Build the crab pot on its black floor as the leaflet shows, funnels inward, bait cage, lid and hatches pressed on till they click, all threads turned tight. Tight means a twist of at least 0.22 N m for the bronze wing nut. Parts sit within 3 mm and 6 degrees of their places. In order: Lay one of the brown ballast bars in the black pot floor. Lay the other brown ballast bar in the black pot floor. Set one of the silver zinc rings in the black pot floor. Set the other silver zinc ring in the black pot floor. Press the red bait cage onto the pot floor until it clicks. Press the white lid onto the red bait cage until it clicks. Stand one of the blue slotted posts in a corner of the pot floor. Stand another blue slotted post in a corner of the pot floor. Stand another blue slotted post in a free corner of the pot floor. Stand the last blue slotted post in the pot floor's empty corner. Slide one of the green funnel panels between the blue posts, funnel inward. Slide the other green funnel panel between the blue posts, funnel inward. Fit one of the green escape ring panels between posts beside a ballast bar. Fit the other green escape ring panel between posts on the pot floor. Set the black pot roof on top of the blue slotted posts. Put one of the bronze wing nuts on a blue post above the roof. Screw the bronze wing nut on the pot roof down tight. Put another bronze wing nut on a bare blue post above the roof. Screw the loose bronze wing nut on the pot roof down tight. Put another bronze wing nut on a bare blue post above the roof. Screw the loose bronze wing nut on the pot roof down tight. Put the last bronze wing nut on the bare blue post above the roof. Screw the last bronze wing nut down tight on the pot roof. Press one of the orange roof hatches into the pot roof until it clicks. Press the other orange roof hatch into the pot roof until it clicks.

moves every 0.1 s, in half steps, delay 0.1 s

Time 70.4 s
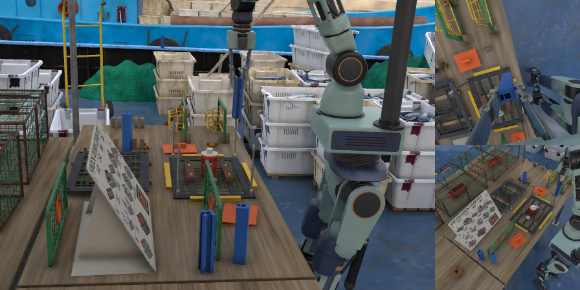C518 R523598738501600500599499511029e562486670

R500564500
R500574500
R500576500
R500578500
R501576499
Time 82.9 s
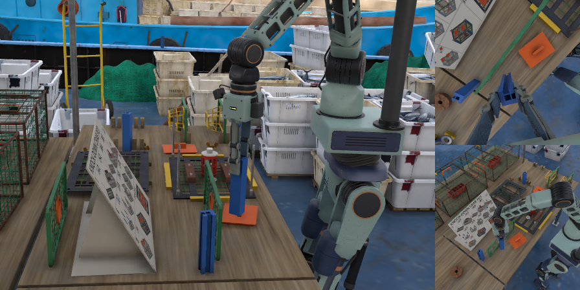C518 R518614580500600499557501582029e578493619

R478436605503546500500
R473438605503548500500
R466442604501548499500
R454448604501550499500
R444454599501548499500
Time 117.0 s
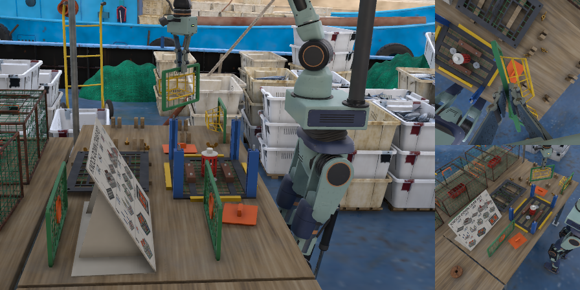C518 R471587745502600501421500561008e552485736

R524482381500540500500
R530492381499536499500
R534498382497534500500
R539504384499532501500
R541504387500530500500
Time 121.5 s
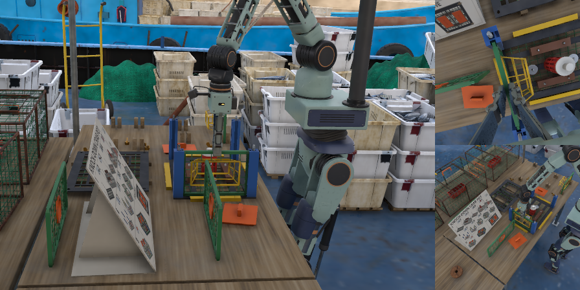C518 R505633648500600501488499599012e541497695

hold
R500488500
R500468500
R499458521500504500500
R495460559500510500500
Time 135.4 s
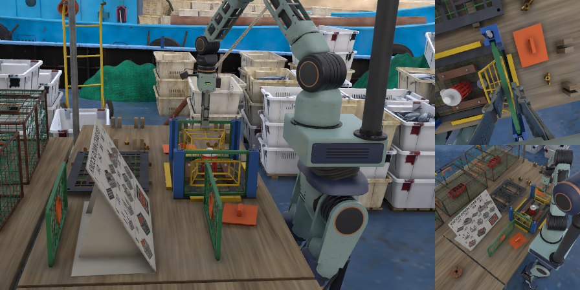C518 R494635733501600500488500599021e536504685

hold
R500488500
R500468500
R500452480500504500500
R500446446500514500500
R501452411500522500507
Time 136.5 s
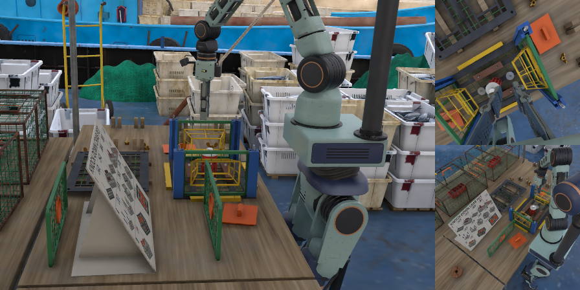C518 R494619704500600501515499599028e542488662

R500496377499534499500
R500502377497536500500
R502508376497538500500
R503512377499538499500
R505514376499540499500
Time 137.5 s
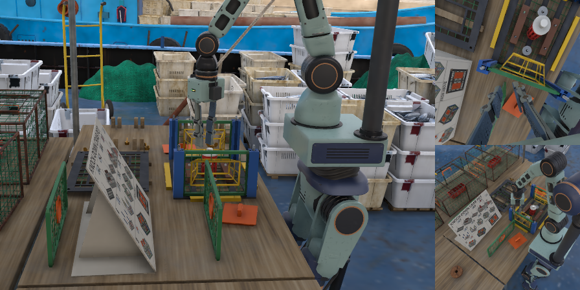C518 R496623634501600501579499561028e548482632

R516504375497546500500
R519498375499546501500
R520494382499544501500
R519492392497538500500
R515492414497530500500
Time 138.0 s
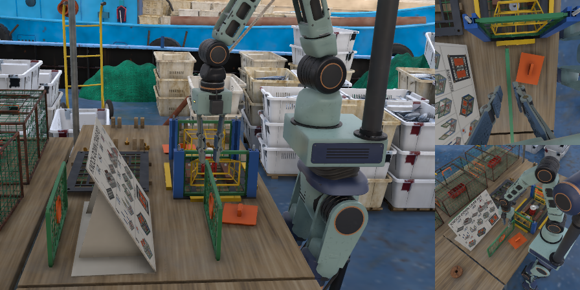C518 R500623604500600501596500528028e549482623

R511494438499520499500
R507496465499510499500
R501498484497504500500
hold
hold
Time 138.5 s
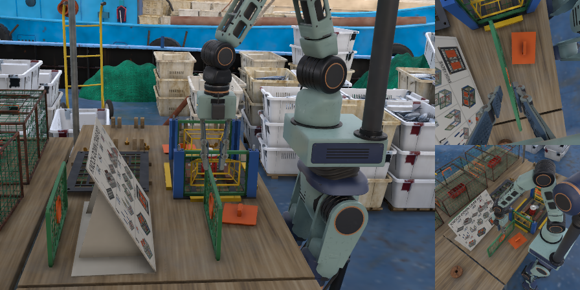C518 R503622589500600500599500512028e550483618

hold
hold
R499516501
R500536500
R500550500
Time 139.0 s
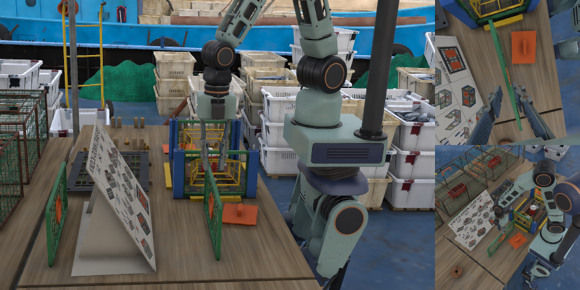C518 R503623590500600500599500512028e549483617

R500550500
R500542500e465518488
R500530500500500500472
R499516501
R500506500
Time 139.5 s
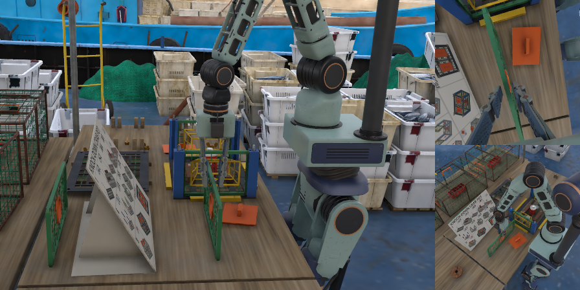C518 R503634590501600500599499512027e540488613

hold
hold
hold
hold
R493482499
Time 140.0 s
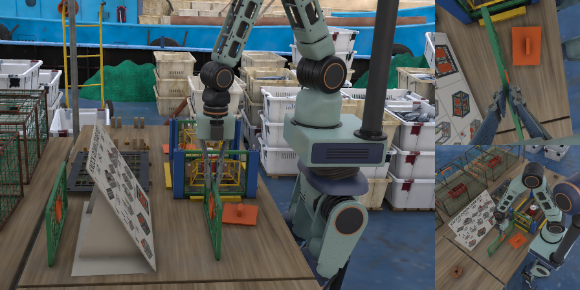C518 R503635590501600500599499512009e539488612

R482462499
R453446499500496500500
R426438501500494500500
R408432508500492500500
R405430519499492501500
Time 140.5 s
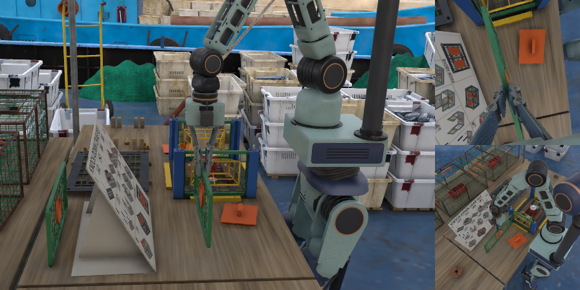C518 R493625589501600500599499515008e541486616

R410426535500494503500
R421426552500496503500
R436428571
R451434590
R470440602500504500500
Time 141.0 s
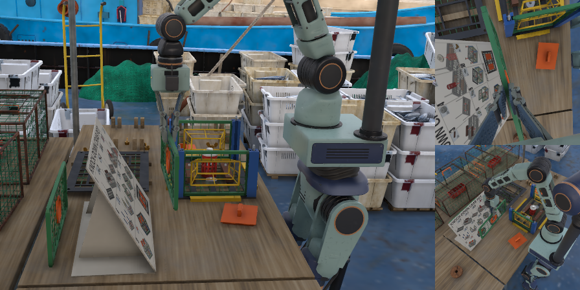C518 R471605601501600500598500520008e540486623

R485448609501508499500
R494454615501510499500
R500462617501512499500
R501466619501512499500
R501470619501510499500
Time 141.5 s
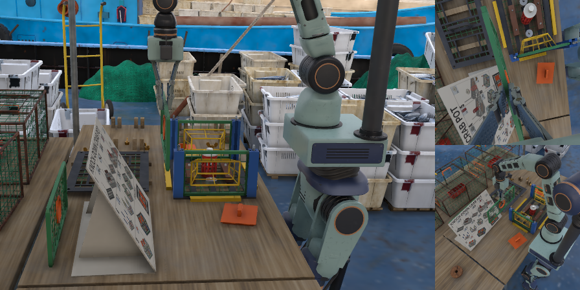C518 R467592631501600499599499513008e545483632

R500474620501510499500
R498480622501508499500
R498488622
R501496619501500501500
R509504613503496503500
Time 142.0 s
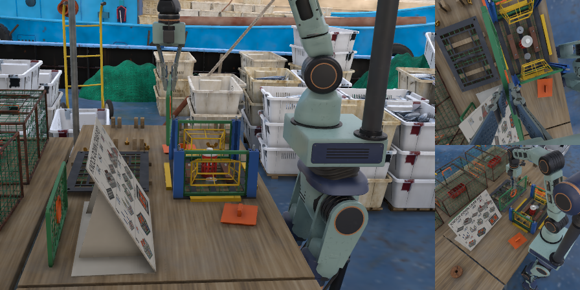C518 R467586663503600499600497506008e543484639

R516510597503492503500
R518510571501492501500
R515508545501494501500
R507506521501496501500
hold
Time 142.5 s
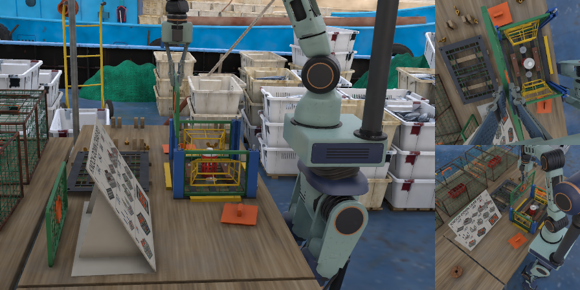C518 R471588686501600500599499511008e541485645

hold
R501498499
hold
hold
R500514500
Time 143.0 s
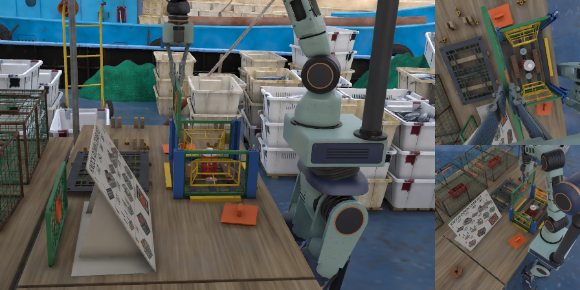C518 R471588687501600500599499512008e541485646

R500528500
R500532500
R500526500
R500520500
R500518500
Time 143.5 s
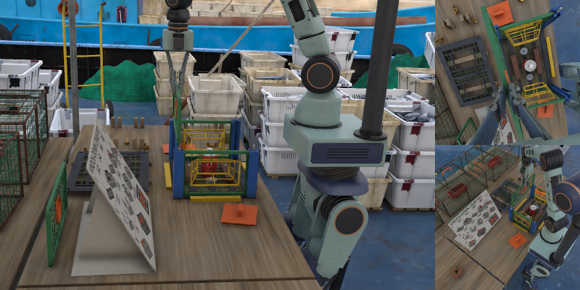C518 R471595687501600500599499512008e539486646

R500520500
R500526500
R500542500
R500558500
R500570500
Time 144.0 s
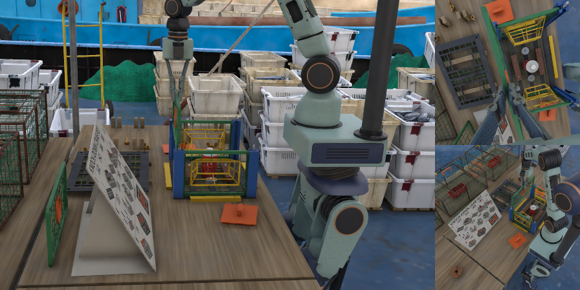C518 R471604687501600500599499512008e534489648

R500572500
R500572500e468524519
R500570500e468524521
R503562500
R501550499
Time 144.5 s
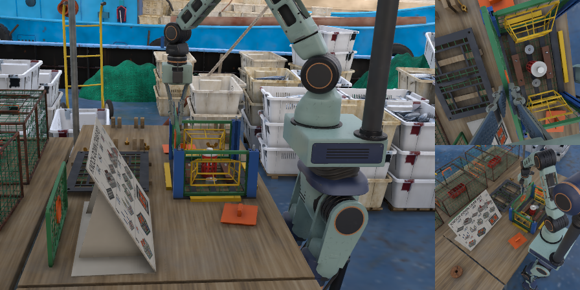C518 R471624687501600500599499512008e525495652

R500538500
R500532500
R500524500
R500518500
R500510500
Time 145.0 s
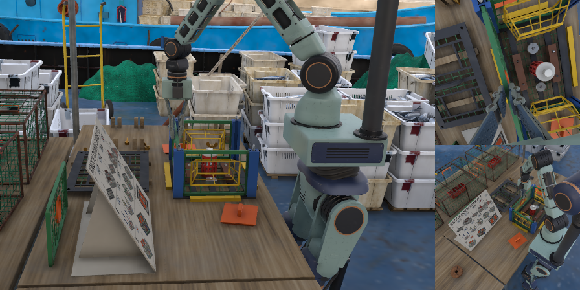C518 R471633687501600500599499512008e521499654

hold
hold
R501504499
R503504500500500500512
hold
hold
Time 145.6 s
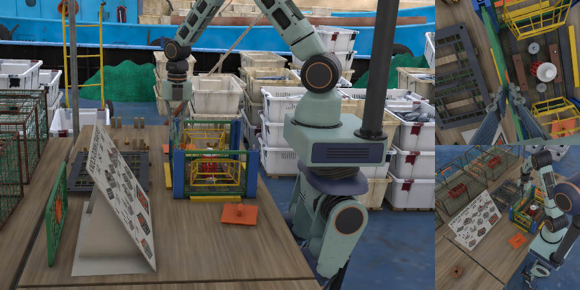C518 R471634687500600500599500512011e521499654

hold
R501496499
R500480500
R496462496
R483446478499498499500
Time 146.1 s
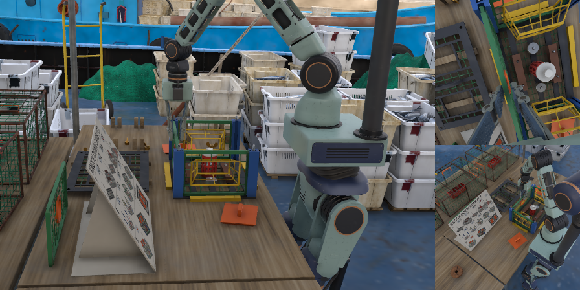C518 R471633687500600500599500512021e521498654

R467436456496498499507
R451436435494500500500
R443440424494500500500
R438444417493500501500
R438448414493500501500
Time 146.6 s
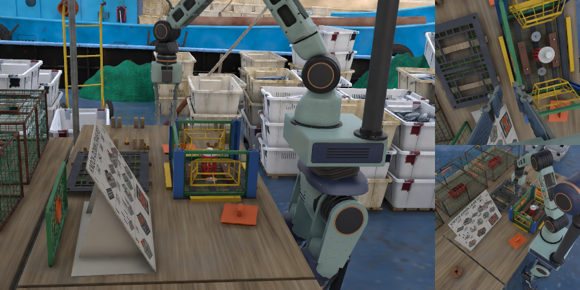C518 R462617674501600497599500513028e525494647

R438452414493498501500
R434454413493498501500
R434456413493500501500
R433456411490500501500
R433462411490500501500
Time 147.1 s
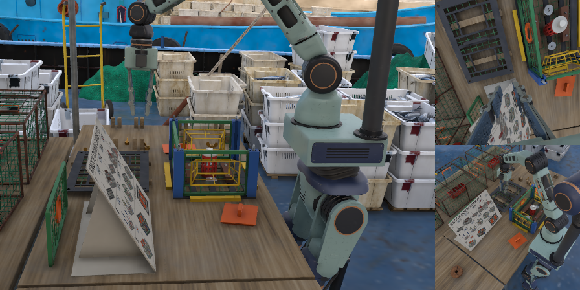C518 R444603651499600491599502513028e522495639

R430464414492500503500
R430468411492500503500
R429474410490500501500
R429484407490500501500
R430496406489500503500
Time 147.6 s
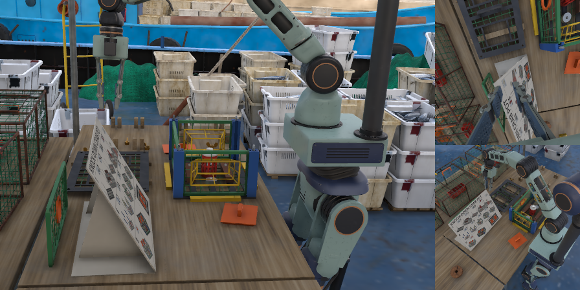C518 R425594627499599483599504513028e511504633

R434512404490500504500
R443530404492500503500
R453548403492502503500
R462562407
R474570410494500503500
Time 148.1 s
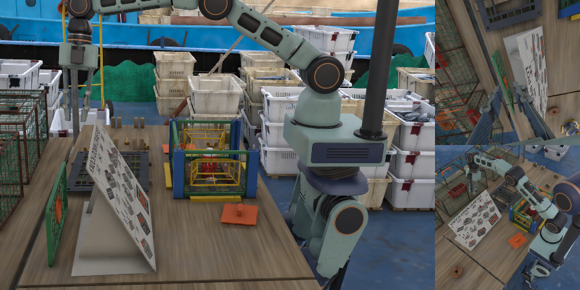C518 R409599601498597475599506512028e498523626

R481574414
R487572422497500503500
R491564432497500503500
R495548451
R498530467
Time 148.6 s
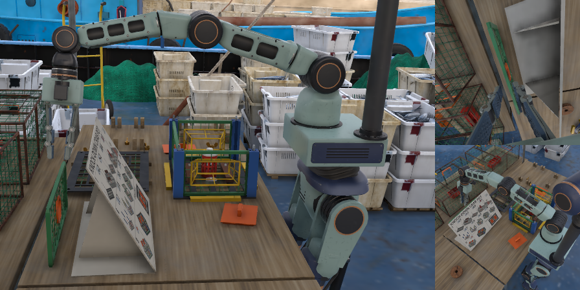C518 R404619578496596473599507512028e492542615

R498514484499500501500
hold
hold
hold
R500518500
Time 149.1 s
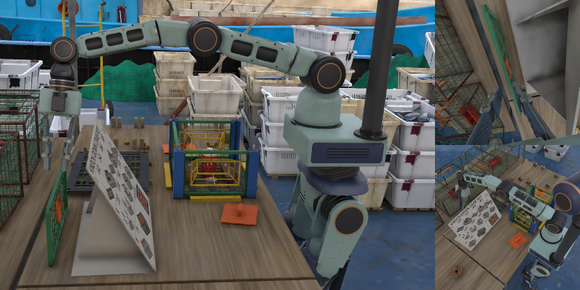C518 R403622575496596472599508512028e492544614

R500536500
R500550500
R499550501
R500542503
R500530500500500500472
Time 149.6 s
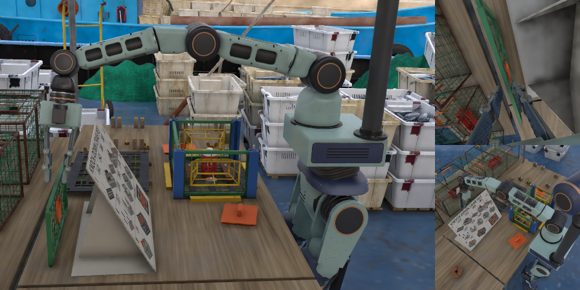C518 R404633575496596472599508512028e490548614

R500516500
R500508500
hold
hold
hold
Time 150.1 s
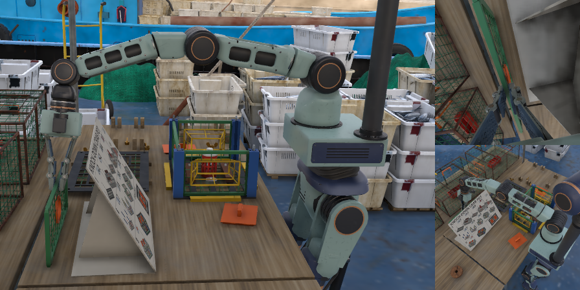C518 R404636575496596472599508513009e490550614

hold
hold
R499478499
R499452501
R501418504
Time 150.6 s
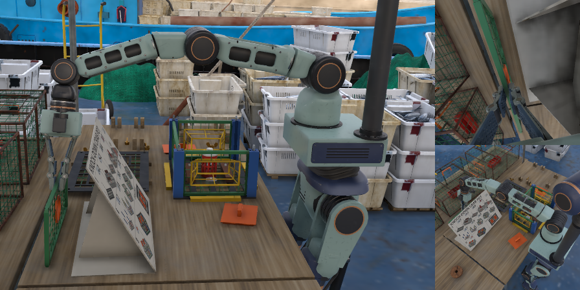C518 R404635575496596472599508512009e490549614

R503398511
R504384521
R507382530
R512380540
R515384548
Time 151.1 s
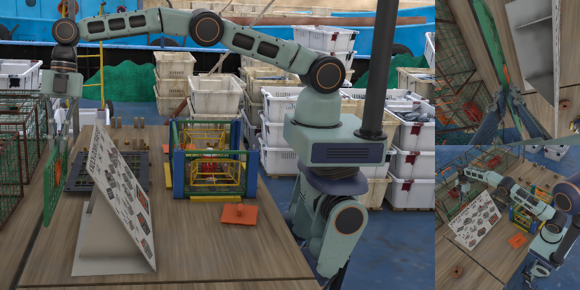C518 R404608579496596472599508512009e493536616

R517390556500498500500
R522394563
R527400572
R535408579
R540420587
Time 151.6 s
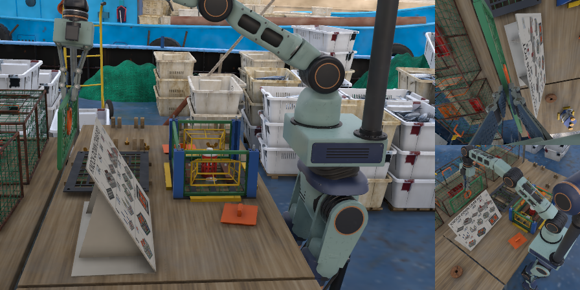C518 R409579595496596472599508513009e499521624

R546432593500498497500
R552448599
R556462603
R563480604503498497500
R567496603501498496500
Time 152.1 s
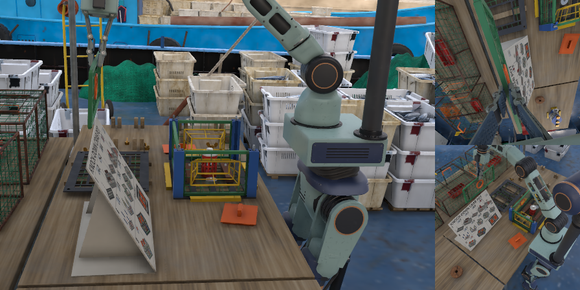C518 R424561623497596471599507514009e515501638

R569516601501500496500
R570528597501500496500
R571536593501500496500
R571544590500500494500
R574548590500502494500
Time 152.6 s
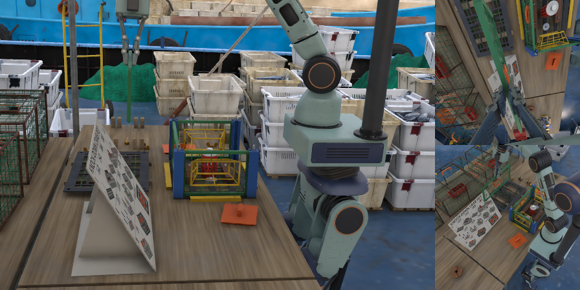C518 R444568649500596471599504514009e529491646

R574550587501502496500
R578548583501500496500
R583544579501500496500
R590540577501502496500
R594534573501502496500
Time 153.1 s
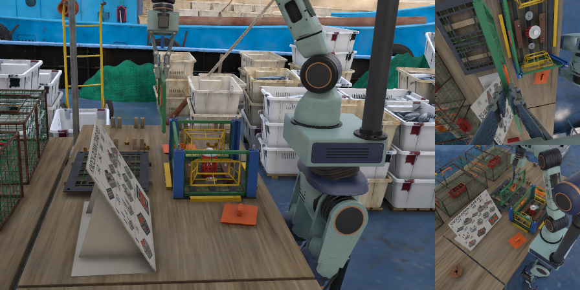C518 R463580670503596471599501514009e536488650

R601526566
R605520559
R614514553500502497500
R615510546
R618506537
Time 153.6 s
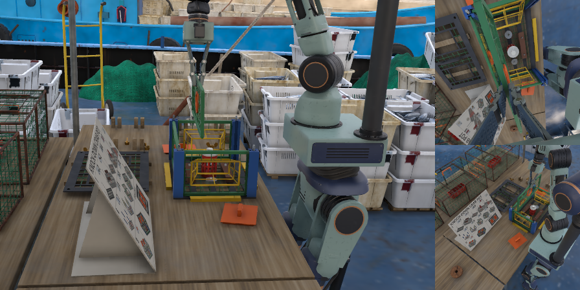C518 R491587687503596471599500512009e547484652

R618502529501500499500
R612500520
R601498515
R575498509
R548498505501500499500
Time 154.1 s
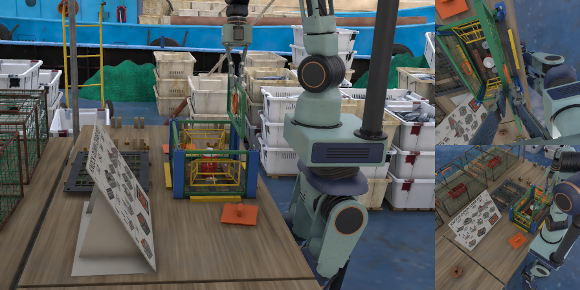C518 R521588694503596472599500512009e562479649

R523500503
R507498501
hold
hold
R499510501500500503500
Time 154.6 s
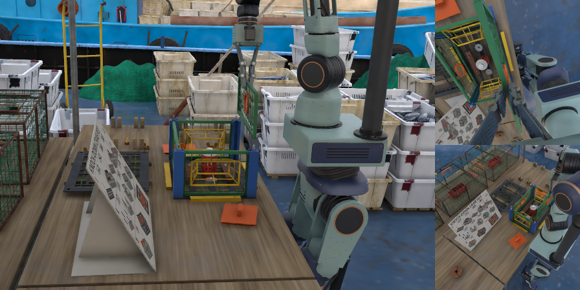C518 R528588695504596472599499512009e565479647

R499522501500500506500
R500530500499500504500
R500528500
R500524500
R500520500
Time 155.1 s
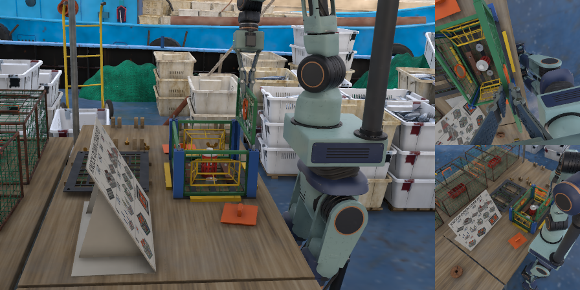C518 R528594695501596472599502512009e563479649

R500520500
R500524500
R500538500
R500556500
R500568500
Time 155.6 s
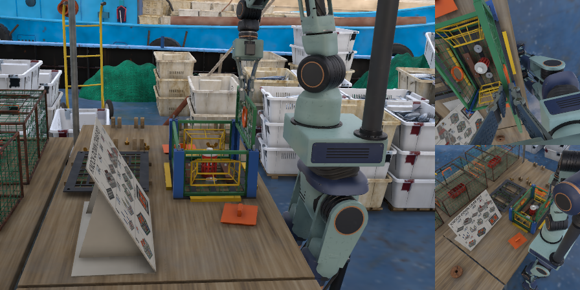C518 R528601695501596472599502512009e559480652

R500574500
R500574500e466522543
R500572500
R501564501
R500554500
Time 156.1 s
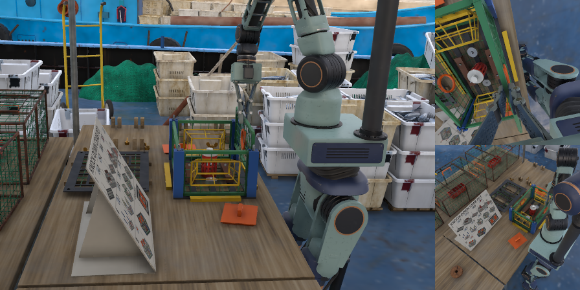C518 R528623694501596472599502512009e547487665

R500542500
R500532500
R500524500
R500520500
hold
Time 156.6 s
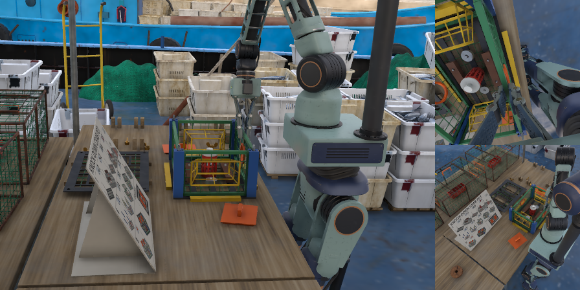C518 R528633695501596472599502512009e543491670

hold
R500504500500500500512
hold
hold
hold
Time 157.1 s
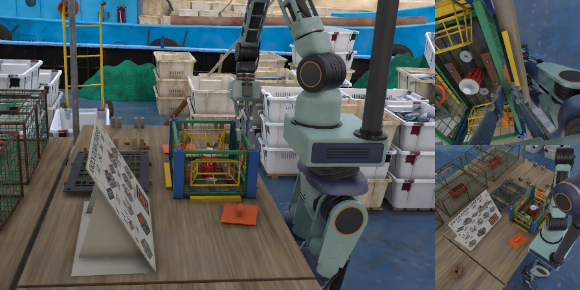C518 R528634695501596472599502512021e542492671

R500496500
R500478500
R497458500501498501500
R472442497503490503500
R441438495504478504511
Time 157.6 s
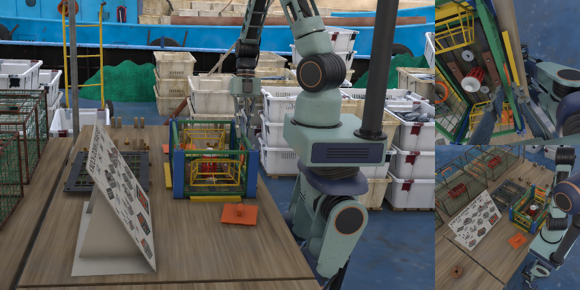C518 R527628695501596473599503513021e546488665

R408448494506468508500
R391466491507460510500
R383482491507454510500
R377492491507452510500
R375502493507452510500
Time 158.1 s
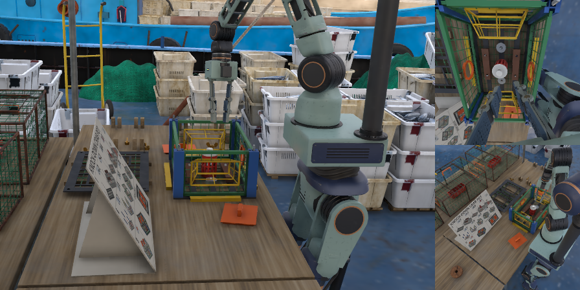C518 R504618693502598479590507543032e542488660

R377508494507450510500
R380516494507452510500
R381522495509454508500
R378526495507454507500
R381528495507456507500
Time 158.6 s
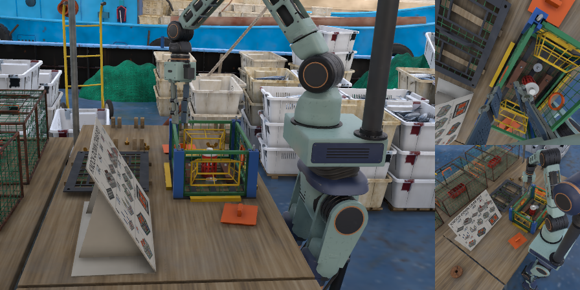C518 R471621692503599486561509579032e526498662

R381530495507456507500
R381532495509456506500
R383536494509456506500
R384538492507456504500
R394538491506458506500
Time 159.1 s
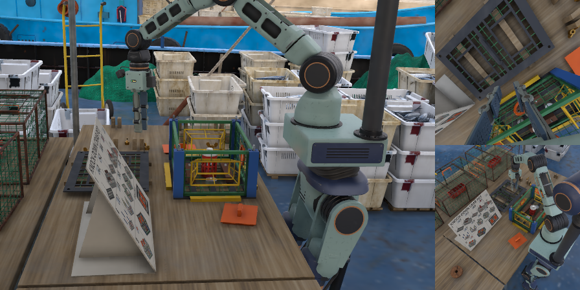C518 R438629690504600494523505597032e507517663

R407536489507460507500
R433528491507466507500
R455520492504474507500
R479510499501488504500
hold
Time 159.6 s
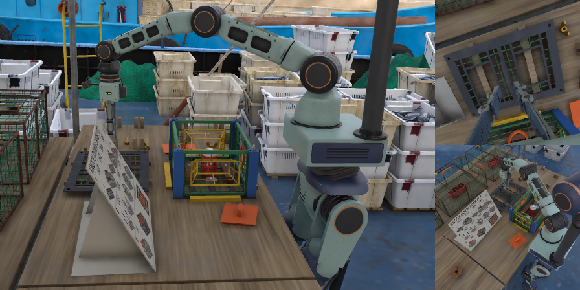C518 R417637687501600500490500599032e495539662

hold
hold
R500516500500500500500
R500532500
R500548500
